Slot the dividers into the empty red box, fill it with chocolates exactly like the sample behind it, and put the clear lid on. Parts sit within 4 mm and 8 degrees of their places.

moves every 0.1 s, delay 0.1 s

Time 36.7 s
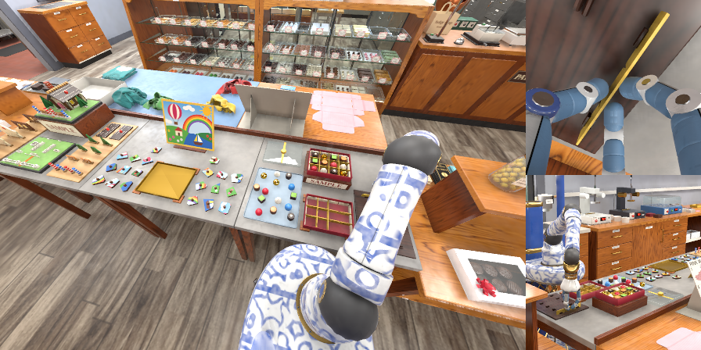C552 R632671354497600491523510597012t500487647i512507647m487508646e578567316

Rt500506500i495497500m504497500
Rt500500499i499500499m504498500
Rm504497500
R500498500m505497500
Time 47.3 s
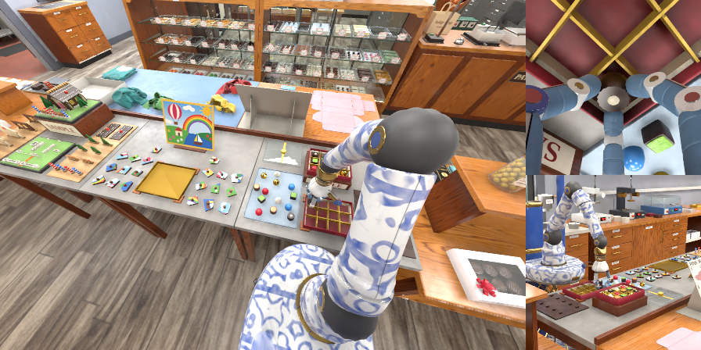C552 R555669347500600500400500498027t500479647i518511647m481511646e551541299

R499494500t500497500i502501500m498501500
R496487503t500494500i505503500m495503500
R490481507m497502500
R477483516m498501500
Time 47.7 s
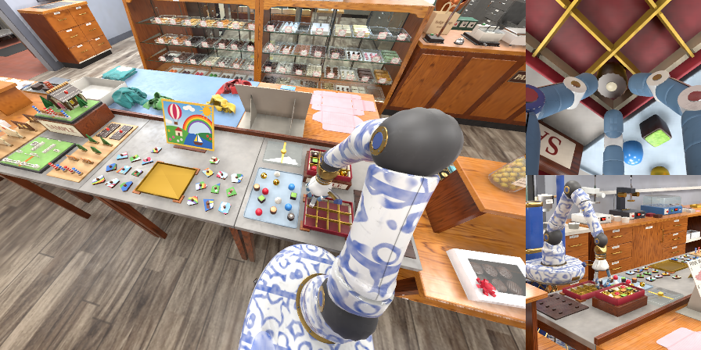C552 R554666348500600500400500498033t500476647i521512647m478513646e550539297

R466489524
R460496528e480509515
R458499530
R458500530
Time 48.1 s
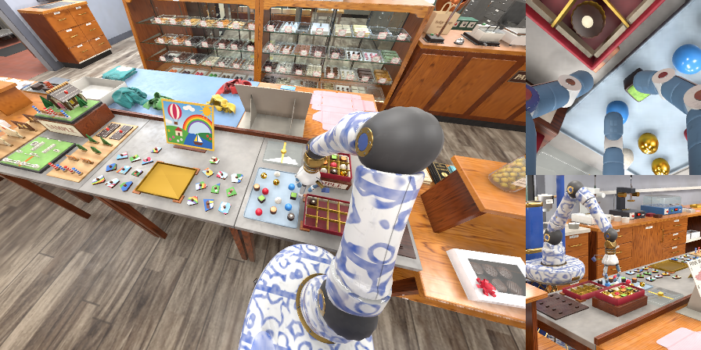C552 R541661357500600500400500498039t500472647i524514647m476514646e544541299

R459501529
R461503527
R466506524
R475512518
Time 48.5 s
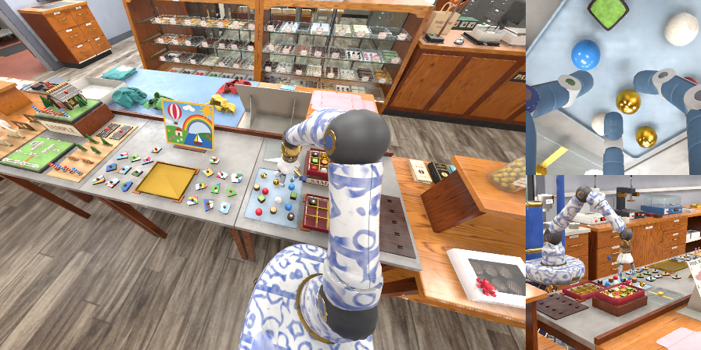C552 R523661370500600499400500498039t500472647i524514647m476514646e536547308

R484516511
R493511505
hold
hold
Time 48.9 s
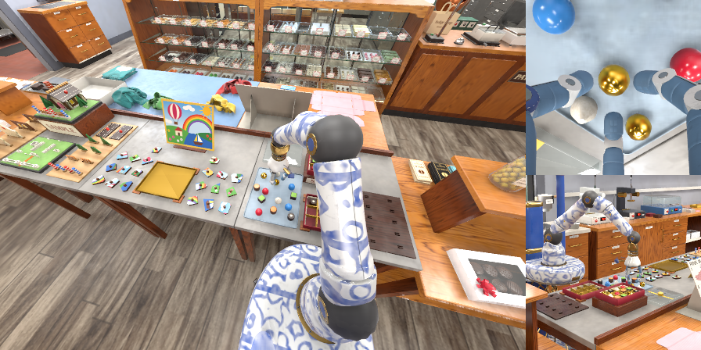C552 R515667375500600499400500498039t500472647i524514647m476514646e532553314

hold
hold
R500507500t500505500i495497500m505497500
R500514499m509495500
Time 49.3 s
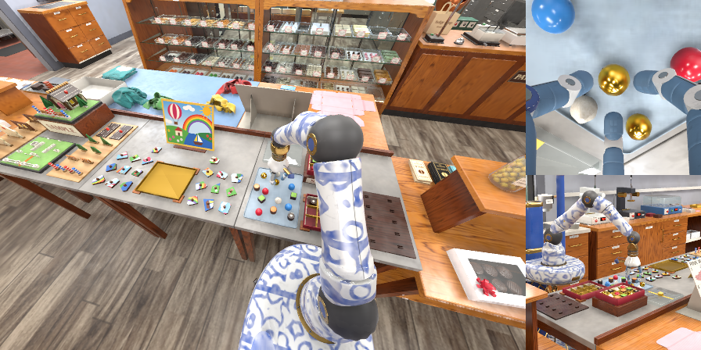C552 R515667376499600500400499498039t500473647i524514647m476514646e532553314

R500512499t500505500i495497500m504497500
R500506500t500505500i495497500m504497500
Rt500505500i496497500m503498500
Rt500503499i496497498m505497498
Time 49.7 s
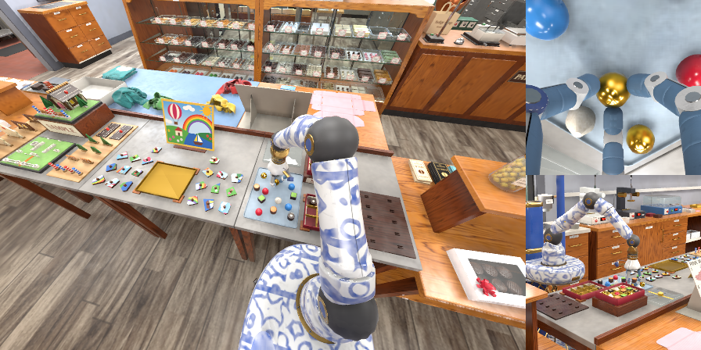C552 R515672375499600500400499498026t500479647i518511647m482510647e532555316

Rt500504497i493496496m508496496
Rt500504497m507496496
Rt500503498i496498498m504498498
R500498500
R501489499
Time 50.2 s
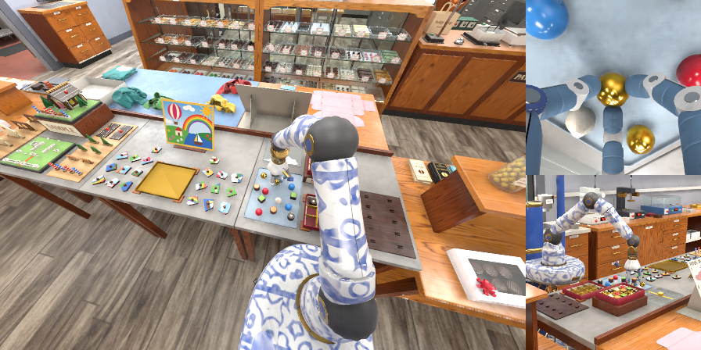C552 R515672375499600500400499498023t500479646i517510646m484509646e532555316

R503478498
R514474491t500501500
R527476483
R538485478t500498502i501501502m498501502
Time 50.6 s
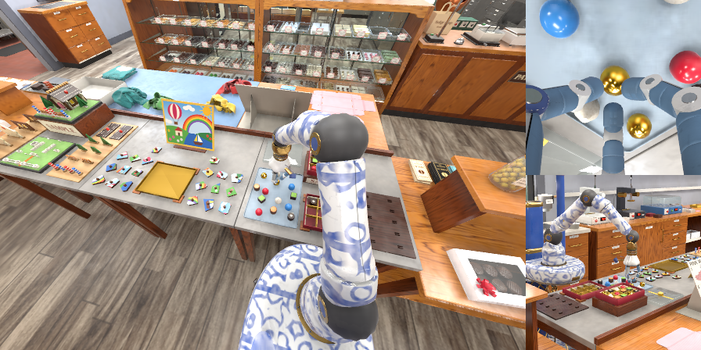C552 R518664374500600500400500497017t500482645i514508645m487507645e534550311

R543494475t500498501i501501501m498501501
R544499474t500502500i496498499m503498499
R544500473t500499500i501500500m499500500
R545500473t500503499i497498499m503498499
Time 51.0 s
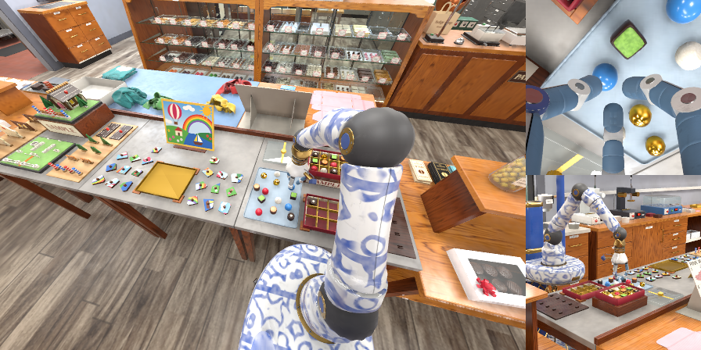C552 R536660363499600500400499497018t500481646i514509646m486508645e543542302

R531499482t500501501i502501502m498502502
R511499493t500502500i498499500m501500500
Rt500504499i495497498m505498498
Rt500500501i501501500m498501500
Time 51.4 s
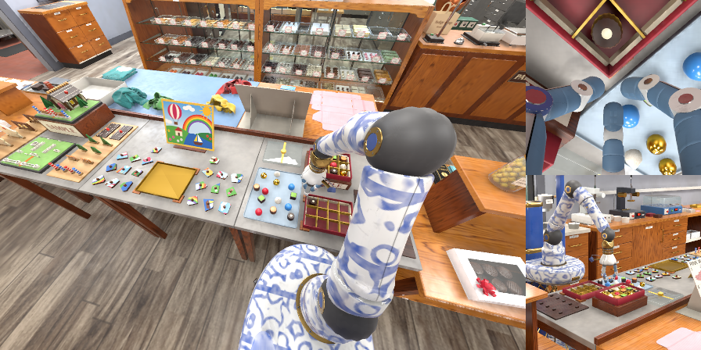C552 R548660356499600500400499498016t500483646i514508646m487508646e548539297

Rt500499501i503502501m497502501
R495500503t500493501i509505502m491505502
R485500509t500489500i511506501m489506501
R474500516
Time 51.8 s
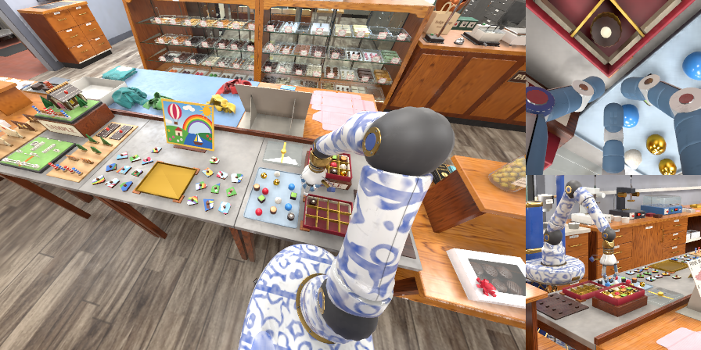C552 R548660356499600500400499498019t500482647i515509646m485509646e548540297

R465500521
R459500524
R457500526
R459501525
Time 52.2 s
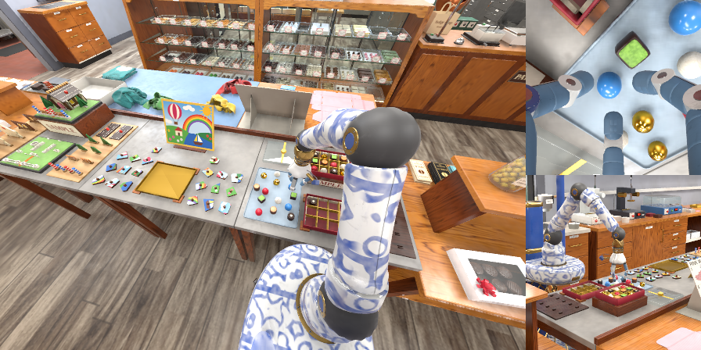C552 R533660365500600499400500498038t500473647i523514647m477514646e542543303

R463504522
R472511517
R484519510
R494517504
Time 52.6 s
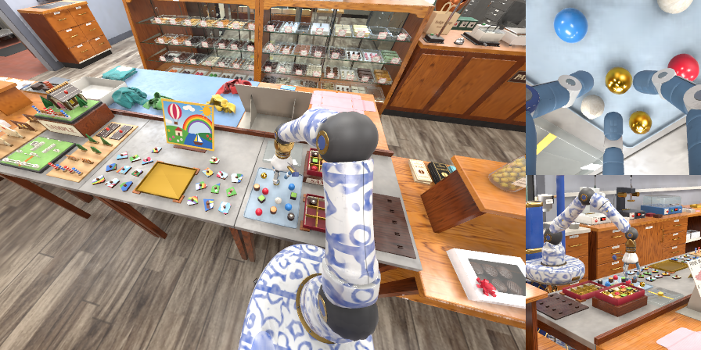C552 R517662374500600499400500497039t500473647i524514647m476514646e535550311

R498508501
hold
hold
hold
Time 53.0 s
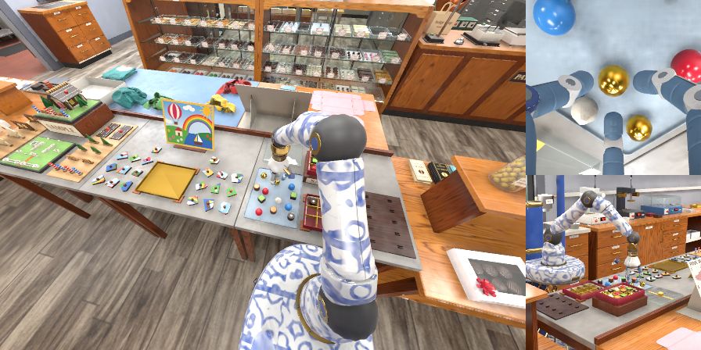C552 R515667375500600500400500498039t500473647i524514647m476514646e534553314

R500508500t500505500i495497500m505497500
R500515500m509495500
R500513500t500505500i495497500m504498500
R500506500t500505500i495497500m504497500
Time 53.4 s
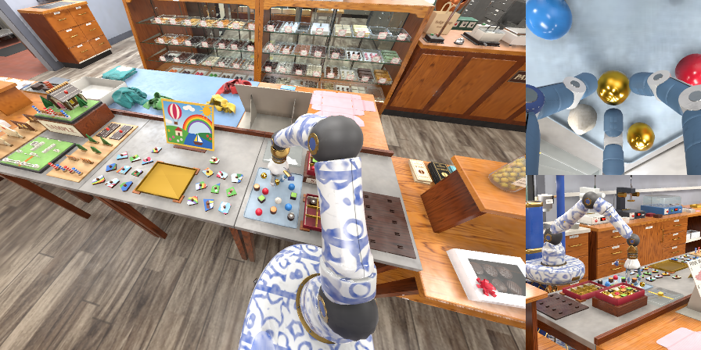C552 R515671375500600499400499498029t500477647i520512647m481511647e533555315

R500502499t500503500i498499500m501500500
Rt500503499i496497498m505497498
Rt500504497i494496496m507496496
Rm507496497
Ri495497498m505497498
R501498500t500502499i497498499m504498499
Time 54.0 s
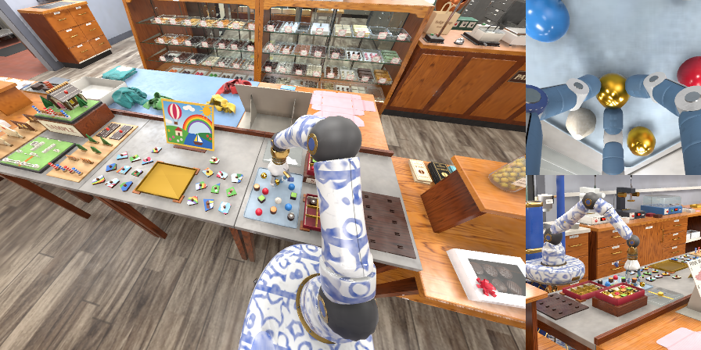C552 R515672375499600500400499498024t500479646i517510646m483509646e533555316

R501489500
R503479498
R514474491
R527475483
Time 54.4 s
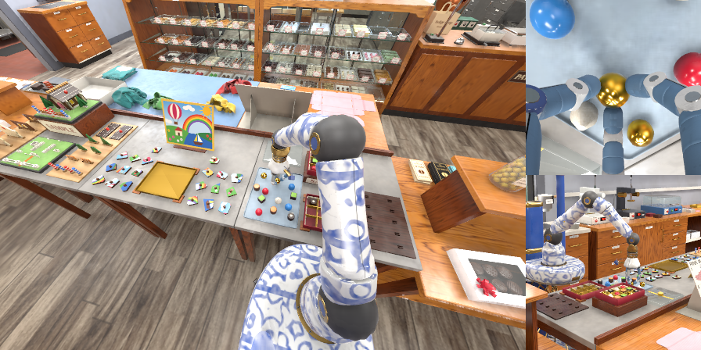C552 R516667375499600500400499498024t500479646i518510646m484509646e534553314

R537484478500500500500i496498498m504498498
R542494475t500503499i495498498m504498498
R544499474t500503499i496498498m503498498e515486482
R544500474t500498502i502501502m498501502
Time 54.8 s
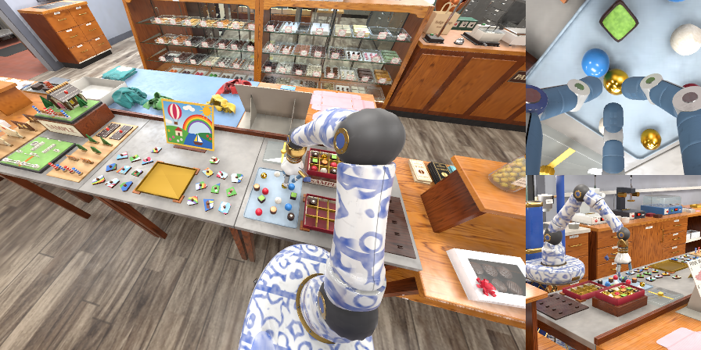C552 R531660366499600501400499497017t500481645i514508645m487507645e542544304

R544500474t500497502i503502502m497502502
R544500474t500501500i498499500m502499500
R542501474t500500501i501501501m499501501
R539502476t500503499i497498499m503498499
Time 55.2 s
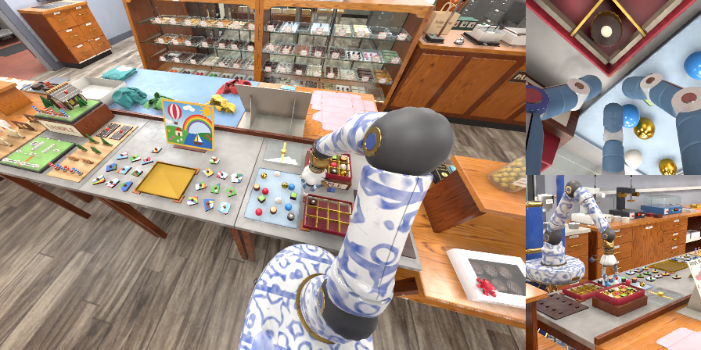C552 R551660355499600500400499497019t500480646i515508646m486508646e549539296

R525503485t500501501i502501501m498501501
Rm498501501
hold
hold
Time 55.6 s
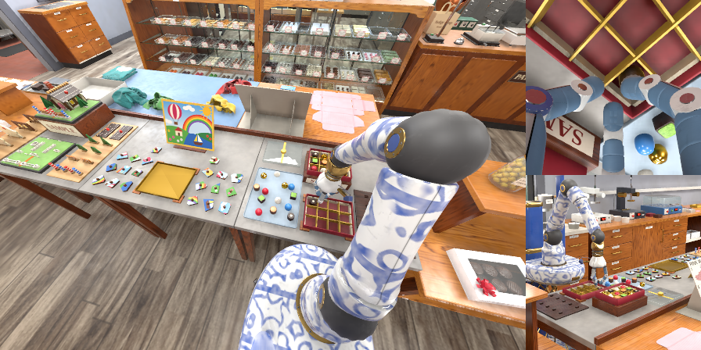C552 R562661348499600500400499497017t500482647i514508646m486508646e553538293

hold
R489499507500503500500t500495500i505503500m495503500
R478499514500507500500t500489500i509505500m490506500
R473499517500517500500t500489500i509505500m490506500
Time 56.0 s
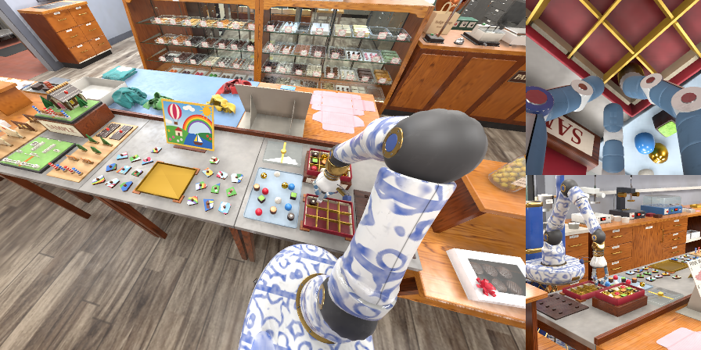C552 R560661349499600500400499499021t500481647i516509646m485509647e552538294

R472499518500527500500
R473500517500532500500
R476500516500533500500
R478500514500533501500
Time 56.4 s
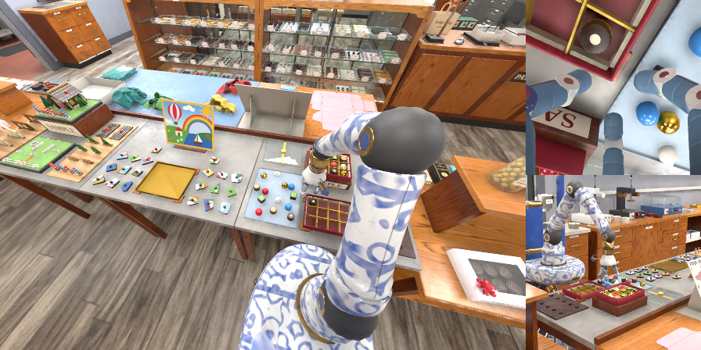C552 R548661357500600500406500535042t500471647i525514646m475515647e545540299

R479500513501533501500
R479500513501533500500
R478501514500533500500
R476503515500532500500
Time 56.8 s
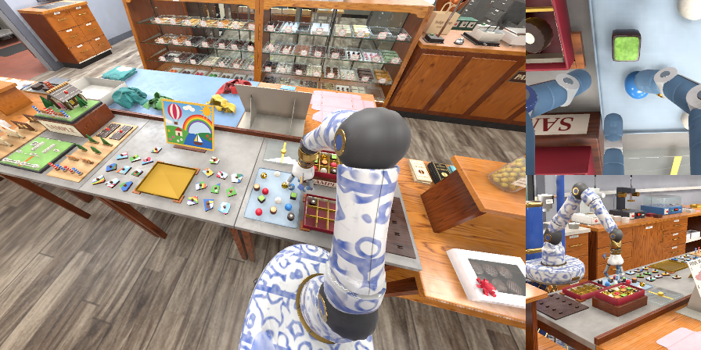C552 R538661363500600500435500576043t500470647i525514646m475515647e538543302

R475506516500531500500
R479511513500524500500
R485515510500515500500
R492511505501507500500
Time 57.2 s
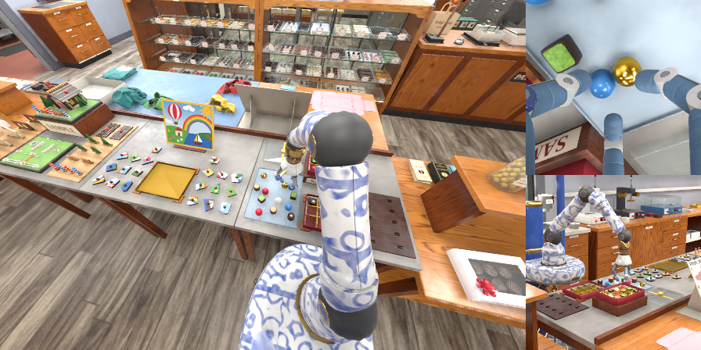C552 R528664369500600499474501597043t500470647i525514646m475515647e530548307

hold
hold
hold
R500511501500500501500t500504500i498499500m503498500
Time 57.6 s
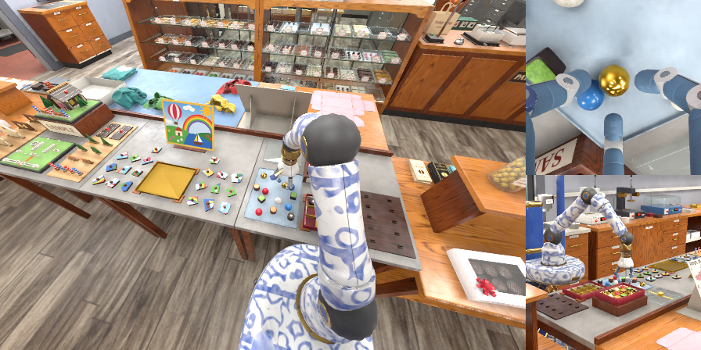C552 R526667370500600500480500598043t500470647i525514646m475515647e528550309

R500520501t500506500i493496500m507496500
R500516501t500506500i492495500m504497500e496509508
R500508500t500506500i496498500m505497500
Rt500502500m501499500
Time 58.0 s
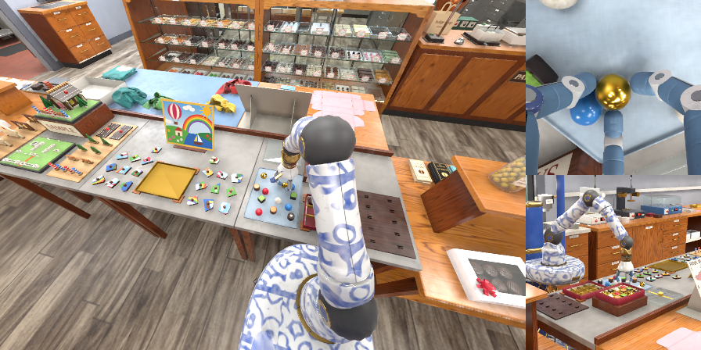C552 R526673371499600500480500598032t500476647i520511647m479512647e527553312

Rt500504498i496498498m506497498
R500500500t500505497i493496496m508496496
Ri493496497m507496497
Rt500505498m507496497
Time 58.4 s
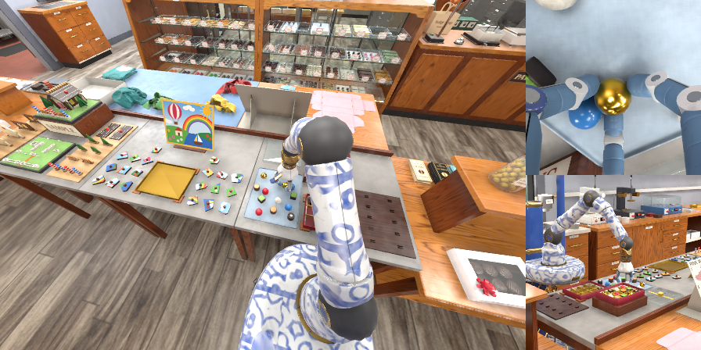C552 R526674371499600500480500598027t500478646i518511646m481511646e527553312

R500498500
R501489499
R503479498
R513474491500502500500
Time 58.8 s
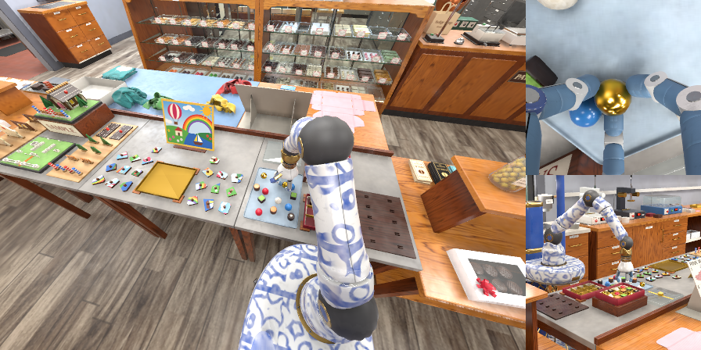C552 R526672370499600500480500598026t500479646i518510646m482511646e528552311

R525476484499504500500
R535485478499507500500
R541494475500509500500
R542498473500510500500
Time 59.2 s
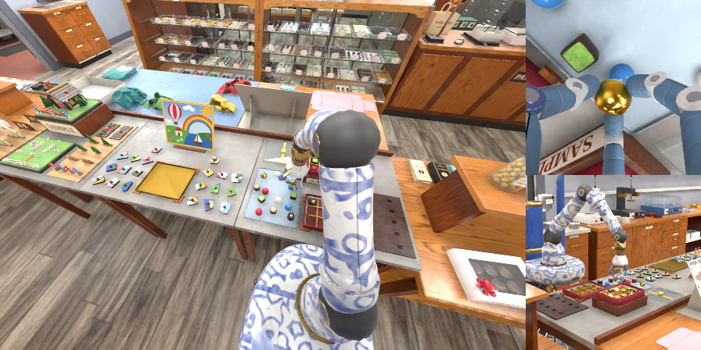C552 R536662364499600500486500599026t500479646i518510646m482511646e533544304

R542500472499511500500
R541501474499509500500
R538502476500507500500
R532505479499505500500
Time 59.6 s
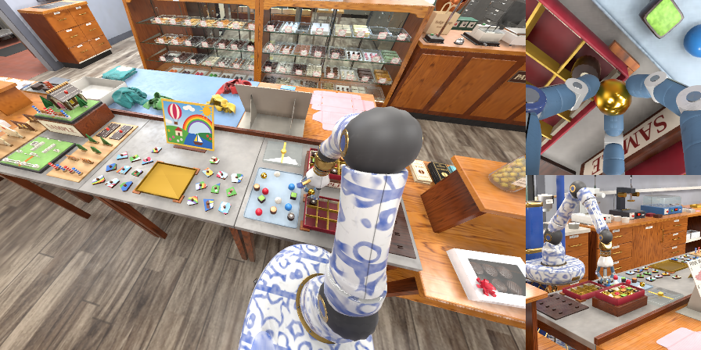C552 R554662353499600500501500600026t500479646i518510646m482511646e541540298

R525509484
R516514490
R508515495500500499500
R502510498
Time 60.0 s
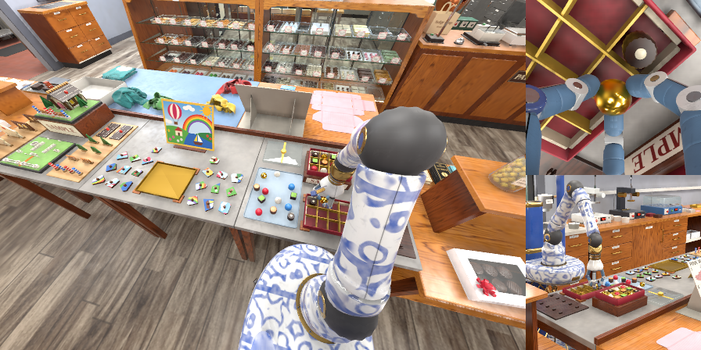C552 R566666345498600500506501600026t500479646i518510646m482511646e546540298

R500503500
hold
hold
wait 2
R500500500t500502500i497498499m503498499
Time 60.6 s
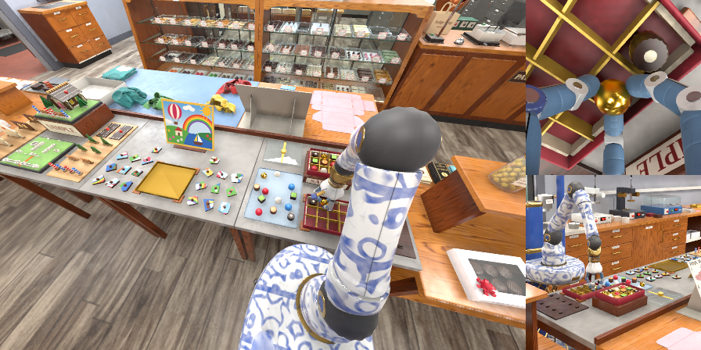C552 R566669345499600500506501600026t500479646i518510646m482511646e546541300

R500501500t500501500i499500500m501500500
Rt500499500i501501500m499501500
Rt500498500i501501500m498501500
R500498500i502501500
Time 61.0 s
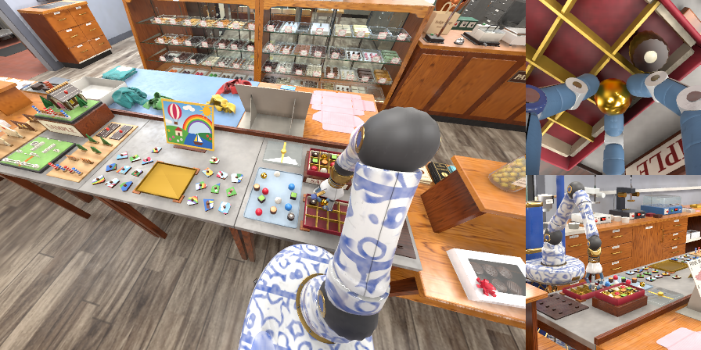C552 R566669345499600500506501600028t500478647i519511646m481512647e547541300

R499494500t500497500i502501500m498501500
R494486500t500495500i505503500m495503500
R486480501500499500500t500495500i505503500
R471483502500493499500m496502500
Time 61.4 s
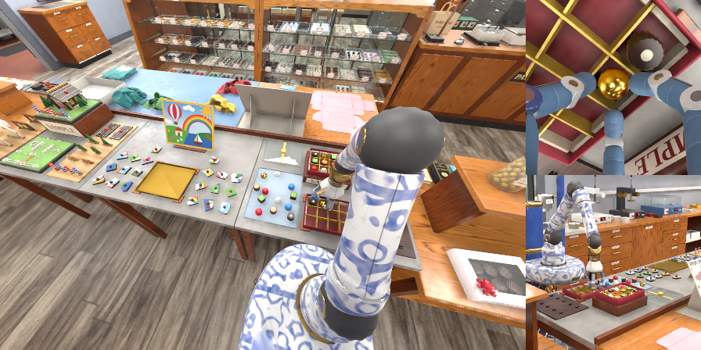C552 R565666345499600500506500600035t500474647i521512646m478513646e545540297

R457490503500485500500t500498500
R450496504500478500500
R449499503500472500500
R450499503500469501500e484501499
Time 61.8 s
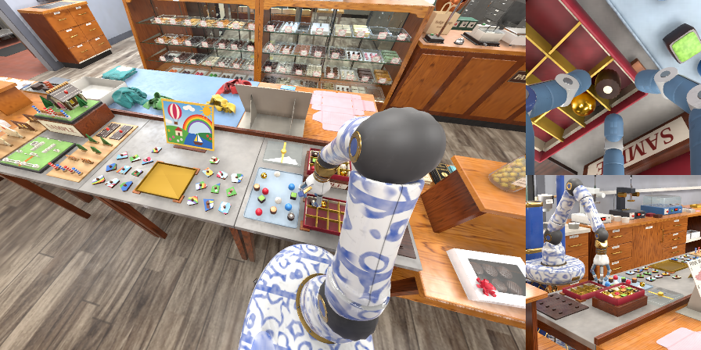C552 R548661346500600500485500599043t500470647i525514646m474515646e539537293

R451499504500468501500
R452500504500468500500
R453500503500468500500
R451500503500469501500
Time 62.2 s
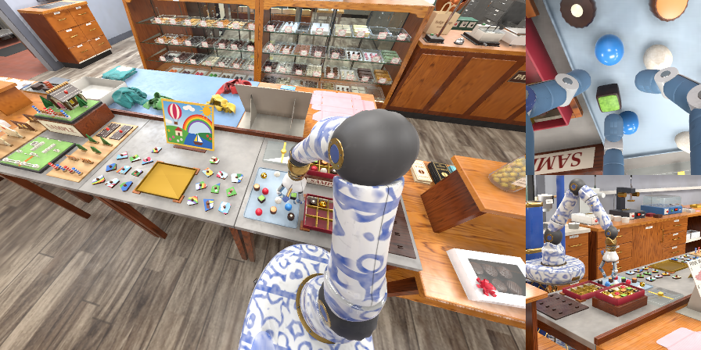C552 R526661348500600500440500580043t500470647i525514646m474515647e533538293

R450500504500470501500
R452502504500474501500
R457506503500480501500
R469512502500488500500
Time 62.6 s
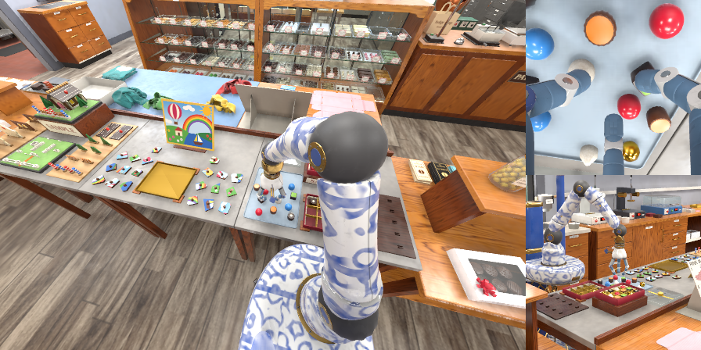C552 R504661349500600499411500546043t500470647i525514646m474515647e526540296

R481516501501495500500
R491511500501498501500
hold
hold
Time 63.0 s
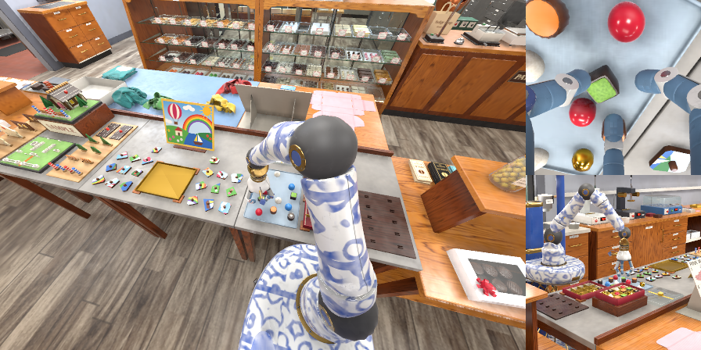C552 R495666350500600500406500535043t500470647i525514646m474515647e521544300

hold
R500507500t500503500i498499500m502498500
R500513499500499500500t500508500i493496500m507496500
R500511499t500504500i498499500m503498500
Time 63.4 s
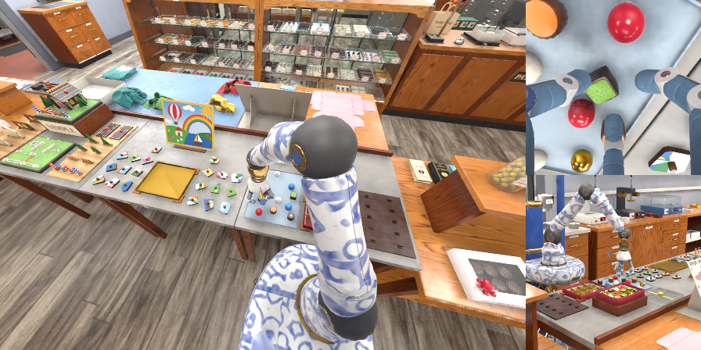C552 R495668350500600500406500535043t500471647i525514646m475515646e521545301

R500505500t500504498i495497498m506497498
Rt500506498i493496497m508496497
R500500500i493496498
Rm505496498
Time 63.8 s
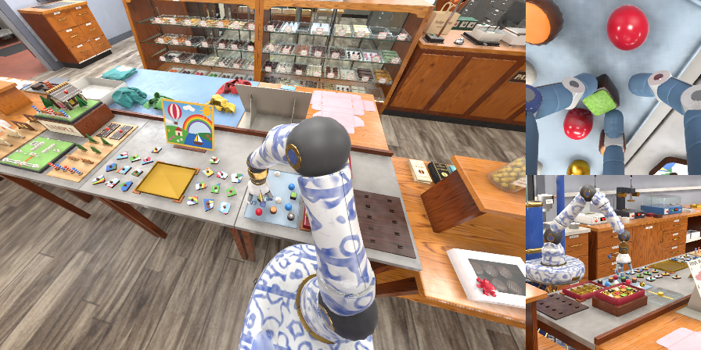C552 R494671349500600500406500534030t500477646i519511645m480512646e521546302

Rm503494499
R500500500
R500498500m503493498
R501489500
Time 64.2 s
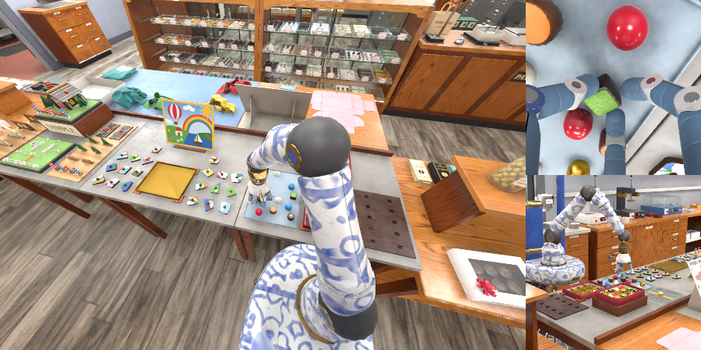C552 R494671349500600500406500534025t500478646i514508644m481513646e521546302

R504478499
R517474497500498500500
R532476496500496500500
R544485495499493500500
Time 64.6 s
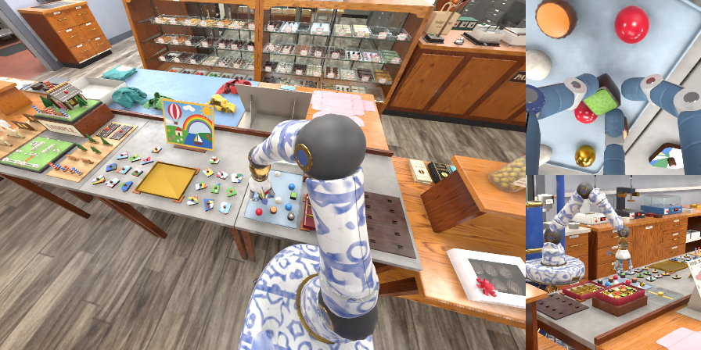C552 R498663349499600500405499533025t500477646i514508644m481512646e524542297

R549494494499490500500
R551499494500487500500
R552500494500485499500
R552500493500484499500
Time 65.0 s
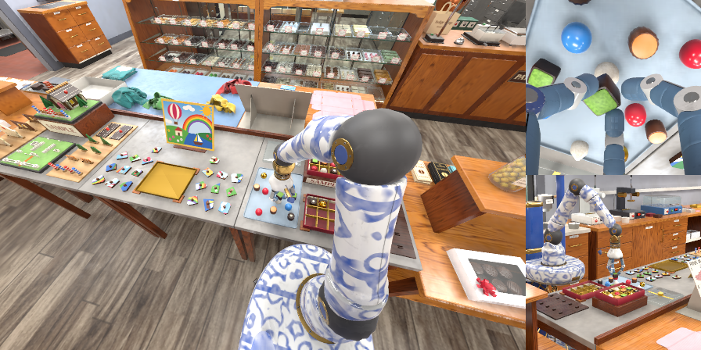C552 R518659347499600500402499518025t500477646i514508644m481512646e536537292

R551500494500484499500
R551500494500484499500
R552500494499484499500
R552500493499485500500
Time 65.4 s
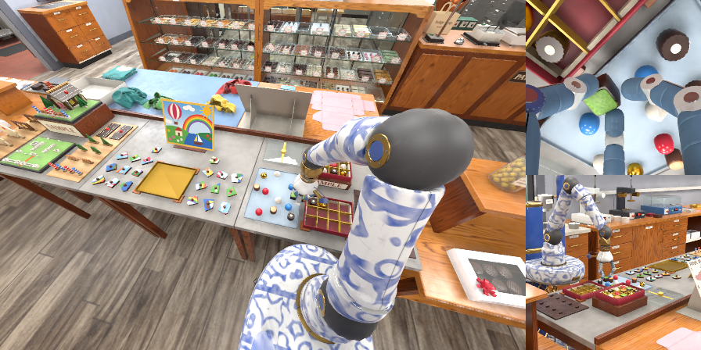C552 R541659344499600500400499494025t500477646i514508644m481512646e545535289

R551500493500487500500
R549501494500490499500
R546503495500493499500e514503502
R537509496m503493498
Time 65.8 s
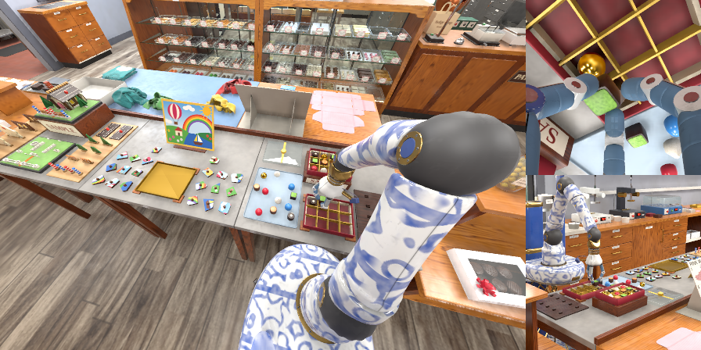C552 R564659341499600500403499475025t500477646i514508644m481512646e555535288

R527515497
R515519498
R504518499
R500511500
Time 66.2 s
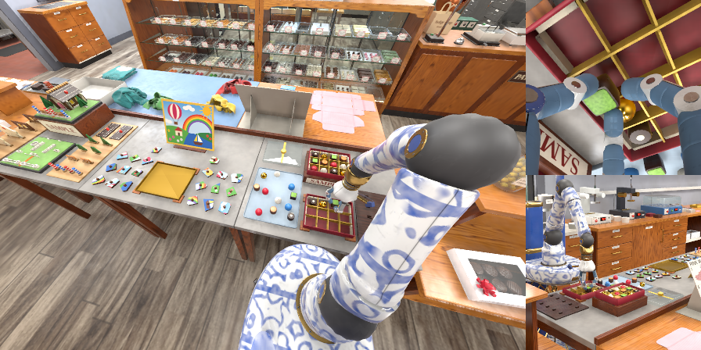C552 R577666340499600500404499472025t500477646i514508644m480512646e560538292

hold
hold
hold
hold
R499501499t500504498m503495498
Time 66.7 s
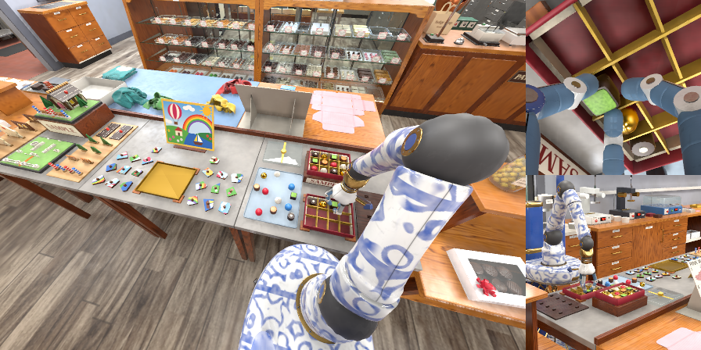C552 R577668340499600500404499472025t500477646i514508644m480511646e561540294

R499502499500501500500t500501499m501498499
Rt500499500m499500500
Rt500499500i501501500m499501500
R500497500t500498500i502501500m498501500
